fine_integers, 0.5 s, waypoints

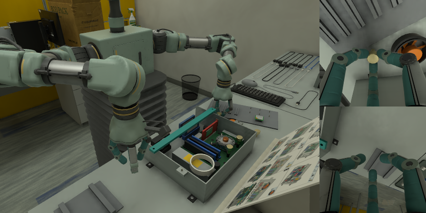R 496 -302 185, 0 0 -100, 1 -100 0, 32, tips 0 -24 146, 21 12 147, -21 12 147. L 410 281 29, 0 0 -100, 93 36 0, 18, tips 0 17 146, 15 -8 146, -15 -7 146. Base. Camera 840 -520 587, -63 59 -51, 69 72 -2
49559,-30203,18487,-31379,-194,19,3205,0,-2386,14622,2083,1196,14657,-2088,1221,14707,40974,28090,2872,17722,25907,-59,1809,0,1743,14584,1457,-840,14570,-1527,-720,14578,0,0,0

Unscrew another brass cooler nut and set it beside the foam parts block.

49572,-30191,18474,-31386,-196,28,3231,0,-2405,14627,2031,1234,14636,-2071,1224,14712,40982,28105,2817,17716,25907,-68,2457,0,2113,14593,1701,-982,14583,-1791,-853,14600,-5,-7,-1
